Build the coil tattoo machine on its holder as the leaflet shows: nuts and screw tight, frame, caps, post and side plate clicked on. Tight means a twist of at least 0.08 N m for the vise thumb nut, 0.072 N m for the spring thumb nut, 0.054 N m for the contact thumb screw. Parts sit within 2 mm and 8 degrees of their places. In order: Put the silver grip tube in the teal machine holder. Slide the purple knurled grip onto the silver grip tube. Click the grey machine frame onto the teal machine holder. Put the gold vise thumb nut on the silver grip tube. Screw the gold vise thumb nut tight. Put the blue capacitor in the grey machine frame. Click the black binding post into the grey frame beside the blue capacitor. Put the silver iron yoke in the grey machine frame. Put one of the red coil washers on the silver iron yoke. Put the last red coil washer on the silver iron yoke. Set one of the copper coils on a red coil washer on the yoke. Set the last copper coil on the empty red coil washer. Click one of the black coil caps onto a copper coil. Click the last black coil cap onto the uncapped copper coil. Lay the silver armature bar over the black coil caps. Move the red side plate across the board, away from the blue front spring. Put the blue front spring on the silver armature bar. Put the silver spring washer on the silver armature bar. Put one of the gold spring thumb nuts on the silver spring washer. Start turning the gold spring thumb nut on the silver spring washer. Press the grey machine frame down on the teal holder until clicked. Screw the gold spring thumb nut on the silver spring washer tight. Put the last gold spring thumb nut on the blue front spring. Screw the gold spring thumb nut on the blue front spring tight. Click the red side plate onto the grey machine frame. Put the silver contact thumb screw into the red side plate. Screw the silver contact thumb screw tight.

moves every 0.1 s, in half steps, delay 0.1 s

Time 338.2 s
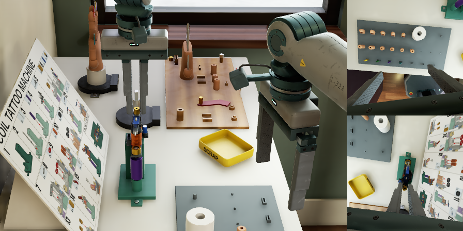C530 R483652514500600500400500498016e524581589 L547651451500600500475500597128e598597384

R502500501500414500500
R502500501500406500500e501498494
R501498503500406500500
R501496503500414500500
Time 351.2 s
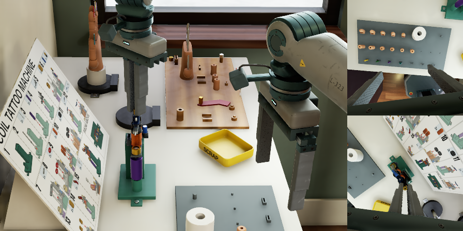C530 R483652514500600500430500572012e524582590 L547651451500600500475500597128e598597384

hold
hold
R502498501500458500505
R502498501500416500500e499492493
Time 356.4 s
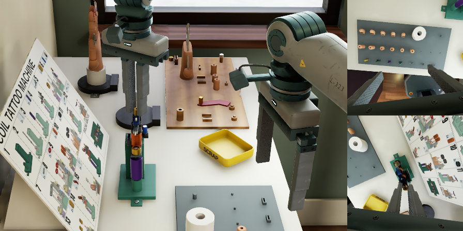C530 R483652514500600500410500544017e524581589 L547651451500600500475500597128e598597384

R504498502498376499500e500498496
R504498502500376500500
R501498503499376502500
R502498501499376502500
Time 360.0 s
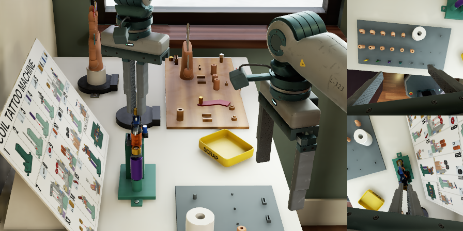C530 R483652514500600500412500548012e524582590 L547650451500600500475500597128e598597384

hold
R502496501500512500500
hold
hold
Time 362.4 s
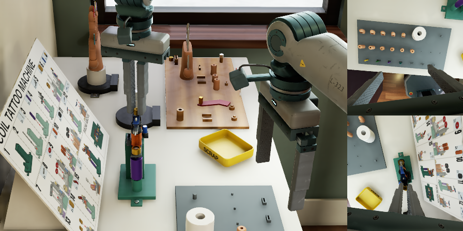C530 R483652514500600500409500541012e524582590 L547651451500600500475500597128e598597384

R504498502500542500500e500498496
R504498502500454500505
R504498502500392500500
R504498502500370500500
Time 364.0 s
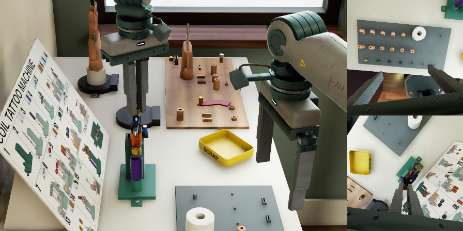C530 R483652514500600500411500455012e524580589 L547650451500600500475500597128e598597384

R503498504500624500500e500502496
R504498502500624500500
R504498502500624500500
R504498502500618500500
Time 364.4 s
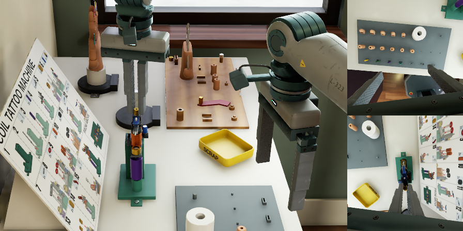C530 R483652514500600500405500530012e524581590 L547651451500600500475500597128e598597384

R504498502500582500500
hold
R504498502500512500500
hold
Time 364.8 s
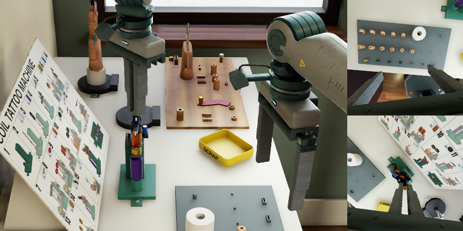C530 R483652514500600500434500575012e524582590 L547651451500600500475500597128e598597384

hold
R504498502500500500505
hold
R501498503
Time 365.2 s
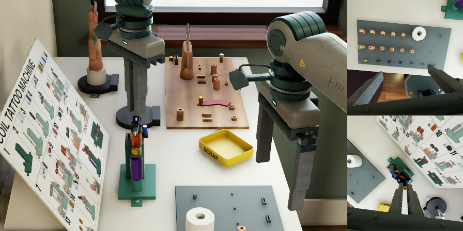C530 R483652514500600500435500576014e524582590 L547651451500600500475500597128e598597384

hold
R501498503500492500500
R502498501500456500500e501498494
R502498501500416500500
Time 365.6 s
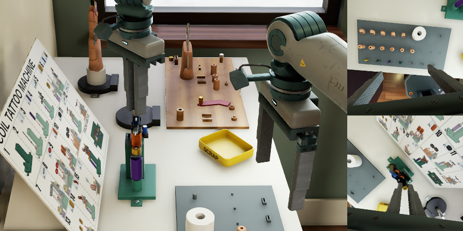C530 R483652514500600500434500575017e524582589 L547651451500600500475500597128e598597384

R502498501500388500500
R504500502500378500500e500496496
R502498501500376500500
R501496503500376500500
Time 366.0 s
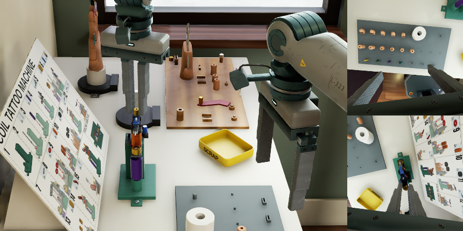C530 R483652514500600500403500526017e524582589 L547651451500600500475500597128e598597384

R502496501500376500500
R504498502498376499500e500500496
R504500502500376500500
R501498503500390500500
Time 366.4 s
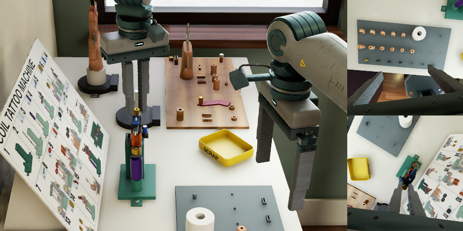C530 R483652514500600500413500451017e524581589 L547651451500600500475500597128e598597384

R502498501500466500500
R502498501500550500493e502502496
R502498501499610502500
R502498501499630502500e501502498
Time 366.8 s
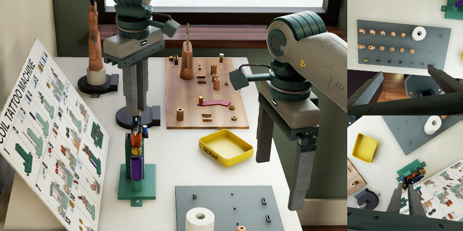C530 R483652514501600500431501428012e524581589 L547651451500600500475500597128e598597384

R502498501499634502500
R502498501500636500500e501504494
R502498501500636500500
R502498501500636500500e501504494
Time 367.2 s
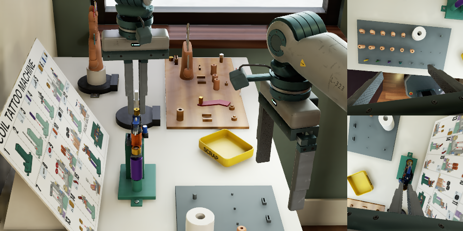C530 R483652514500600500400500501012e524581589 L547651451500600500475500597128e598597384

R502498501500636500500
R502498501500620500500
R502498501500542500500
R502498501500454500505e500494496
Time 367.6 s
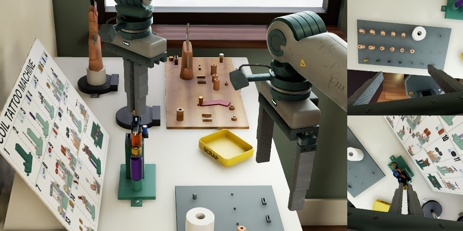C530 R483652514500600500432500573012e524582589 L547651451500600500475500597128e598597384

R502498501498392499500
R501498503500370500500
R501496503500366500500
R504496502500364500500e502500496
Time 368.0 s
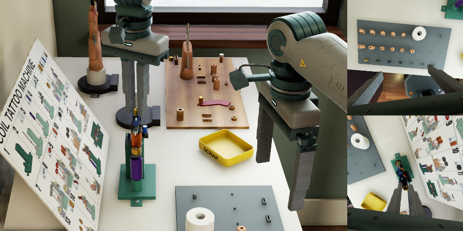C530 R483652514500600500407500537017e524581589 L547651451500600500475500597128e598597384

R504498502500364500500
R504498502500364500500e500494496
R502500501500364500500
R502498501498380499500
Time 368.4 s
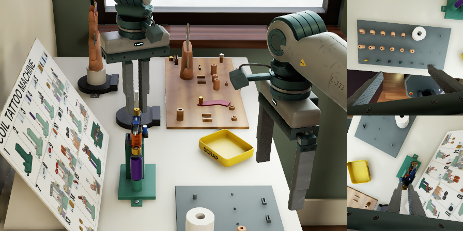C530 R483652514500600500410500456017e524581589 L547651451500600500475500597128e598597384

R502498501498454499500
R501498503499538502493e500502496
R501498503499598502500
R502498501500620500500
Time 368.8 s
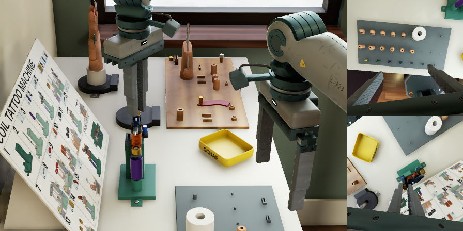C530 R483652514500600500432500426012e524581589 L547651451500600500475500597128e598597384

R502498501500624500500e501504494
R502498501500620500500
R502498501500596500500
R502498501500568500500
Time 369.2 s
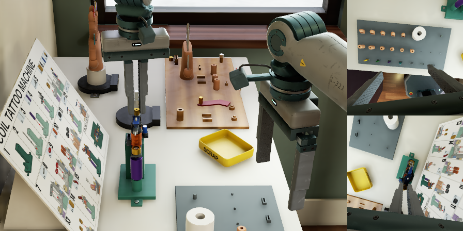C530 R483652514500600500400500491012e524581590 L547651451500600500475500597128e598597384

R502498501500550500500
R502498501500542500500
R502498501500540500500e499498493
R502498501500546500500
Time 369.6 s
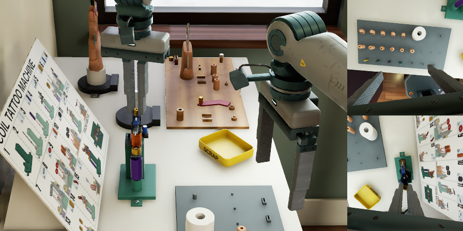C530 R483652514500600500404500529012e524582589 L547651451500600500475500597128e598597384

R502498501500570500500
R502498501500590500500
R502498501499572502500
R502498501499538502500
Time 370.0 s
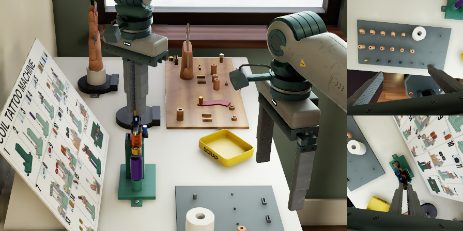C530 R483652514500600500423500564012e524582589 L547651451500600500475500597128e598597384

hold
hold
hold
R502498501500458500505e499492493
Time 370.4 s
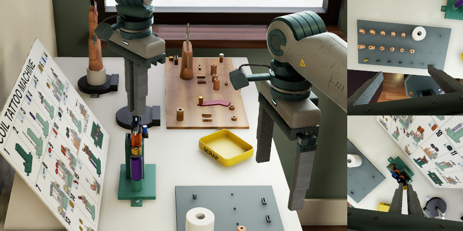C530 R483652514500600500435500576012e524582590 L547651451500600500475500597128e598597384

R502498501500414500500
R502498501500384500500
R502498501500378500500
R501498503500376500500
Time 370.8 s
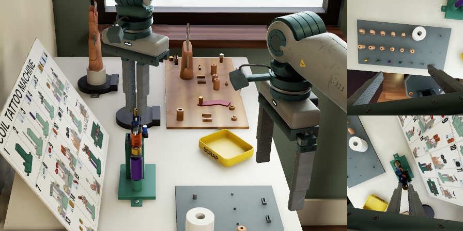C530 R483652514500600500410500543017e524581589 L547651451500600500475500597128e598597384

R501498503500376500500e499494493
R504498502500376500500
R504496502500376500500
R504498502500376500500
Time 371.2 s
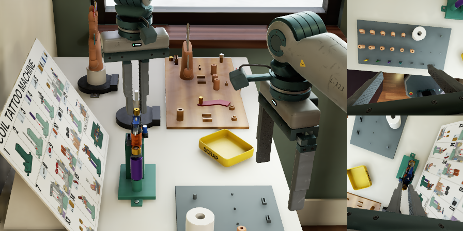C530 R483652514500600500405500469017e524580589 L547651451500600500475500597128e598597384

R501498503500390500500
R501498503500466500500e501502494
R502498501500550500493
R502498501500610500500e502502496
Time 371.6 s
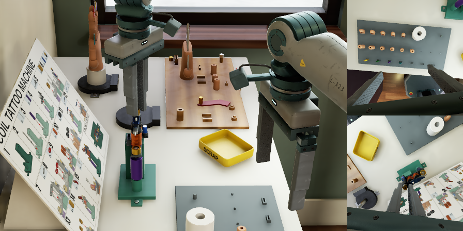C530 R483652514500600500440500420017e524581589 L547651451500600500475500597128e598597384

R502500501499630502500
R502500501500634500500e502504496
R502500501500636500500
R502498501500636500500
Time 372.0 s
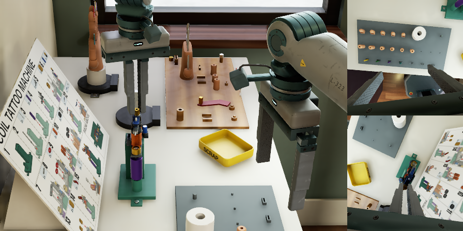C530 R483652514500600500402500480012e524581590 L547651451500600500475500597128e598597384

R502498501500630500500e500502496
R502498501500604500500
R502498501500482500497
hold
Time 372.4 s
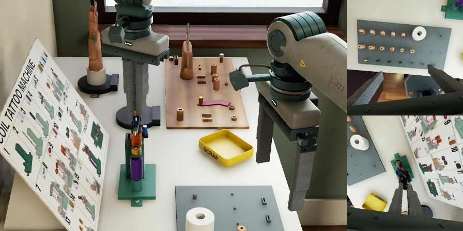C530 R483652514500600500416500555013e524581589 L547651451500600500475500597128e598597384

hold
hold
hold
R503498504500500500505
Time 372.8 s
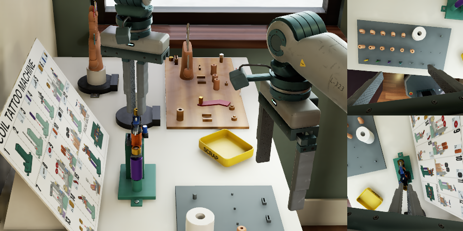C530 R483652514500600500406500533012e524581589 L547651451500600500475500597128e598597384

hold
hold
hold
R502498501500494500500
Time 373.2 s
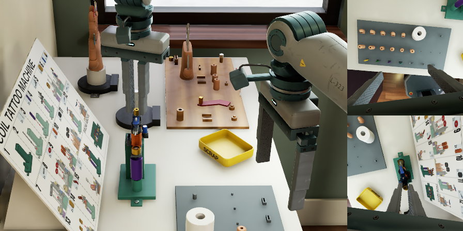C530 R483652514500600500406500533017e524581589 L547651451500600500475500597128e598597384

R502498501500466500500
R502498501500432500500
R502498501500408500500
R502498501500400500500
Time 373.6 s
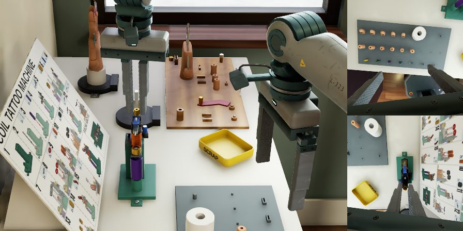C530 R483652514500600500400500508017e524581589 L547651451500600500475500597128e598597384

R504498502500400500500e500494496
R504498502499404502500
R501496503499434502500
R501498503498466499500
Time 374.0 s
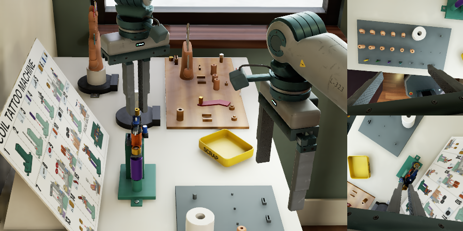C530 R483652514500600500413500450017e524581589 L547651451500600500475500597128e598597384

hold
hold
hold
R502498501500502500483
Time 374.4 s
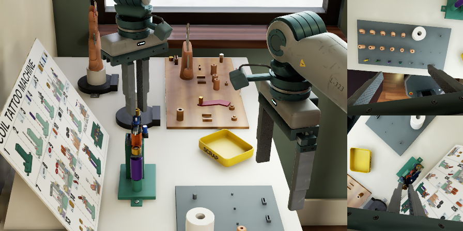C530 R483652514501600500418500443017e524581590 L547651451500600500475500597128e598597384

hold
hold
R502498501499500502500
hold
R502498501500506500500
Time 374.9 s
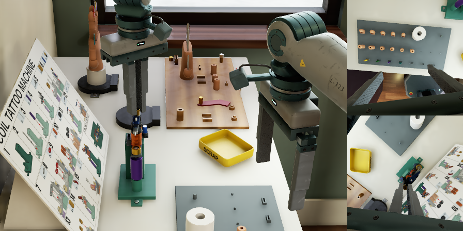C530 R483652514501600500417500444012e524581589 L547651451500600500475500597128e598597384

R502498501500512500500
R504498502500516500500
R502498501499516502500
R502498501500516500500
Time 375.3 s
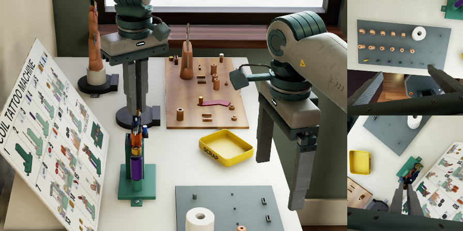C530 R483652514500600500414500448011e524581590 L547651451500600500475500597128e598597384

R502498501500518500500
R502498501500528500500
R502498501500538500500
R502498501500536500500
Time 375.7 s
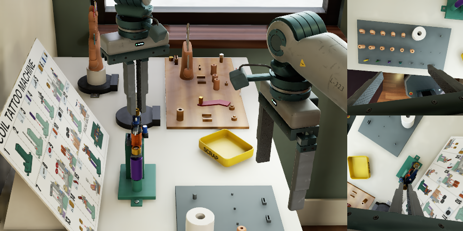C530 R483652514500600500409500459011e524581589 L547651451500600500475500597128e598597384

R502498501500490500500
hold
hold
hold
